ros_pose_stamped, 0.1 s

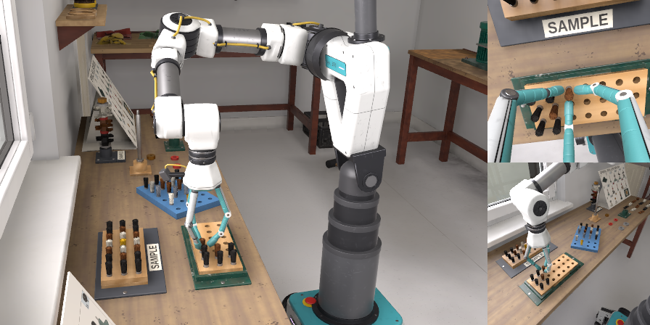R 457 125 53, 0 0 -100, -67 -74 0, 19, tips 0 -15 199, 14 8 199, -14 8 199. Base. Camera 690 1234 700, -26 -89 -37, -96 27 2
pose: {position: {x: 0.4572, y: 0.1248, z: 0.0529}, orientation: {x: 0.934, y: -0.357, z: 0.001, w: 0.001}}
gripper: {position: 0.0191}
thumb: {thumb_x: 0.0000, thumb_y: -0.0155, thumb_z: 0.1985}
index: {index_x: 0.0137, index_y: 0.0083, index_z: 0.1988}
middle: {middle_x: -0.0139, middle_y: 0.0083, middle_z: 0.1993}
base: {forward: 0.0000, left: 0.0000, turn_left: 0.000}

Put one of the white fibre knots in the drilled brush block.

pose: {position: {x: 0.4574, y: 0.1253, z: 0.0575}, orientation: {x: 0.934, y: -0.357, z: 0.001, w: 0.001}}
gripper: {position: 0.0206}
thumb: {thumb_x: 0.0000, thumb_y: -0.0171, thumb_z: 0.1995}
index: {index_x: 0.0147, index_y: 0.0082, index_z: 0.1998}
middle: {middle_x: -0.0143, middle_y: 0.0084, middle_z: 0.1993}
